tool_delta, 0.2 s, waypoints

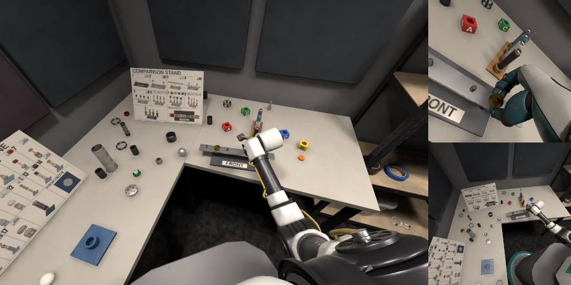R 197 651 522, -1 100 0, 18 0 98, 20, tips 15 29 124, 24 64 126, 7 64 125, -10 42 56, -22 42 51. Base. Head -18 48. Camera 736, 0 75 66, 100 0 0

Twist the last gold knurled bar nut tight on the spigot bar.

R501499499499499562485t503516495i498490497m500490496r500499501l500500500 B500500500
